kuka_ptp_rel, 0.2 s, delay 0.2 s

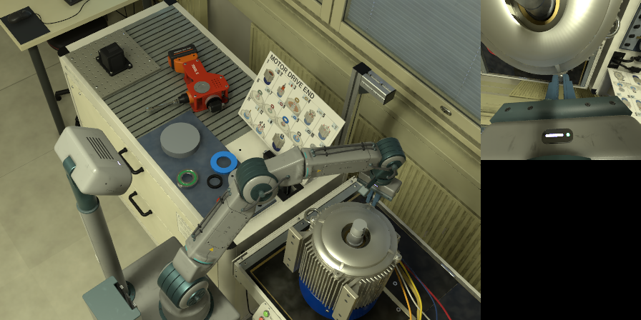R joints -2 35 -35 63 19 87 139, 620 -169 355, 0 0 -100, -23 97 -1, 9. Torso joints 597. Base. Camera -273 -620 1798, 38 45 -81, 78 -63 2

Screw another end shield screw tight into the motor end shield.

PTP_REL {A1 2.58, A2 -0.88, A3 4.86, A4 0.19, A5 -2.56, A6 -0.76, A7 -21.97}
GRIP(23.7)
